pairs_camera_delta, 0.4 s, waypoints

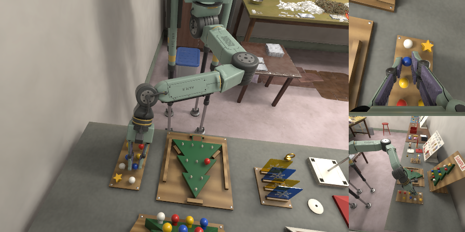R -136 166 634, -19 95 26, -98 -16 -16, 19. Camera 1392, 4 -67 -74

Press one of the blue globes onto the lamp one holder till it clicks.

position x=+61 y=-40 z=-15 rotation rx=+0.5 ry=+0.1 rz=+0.0 grip=-19
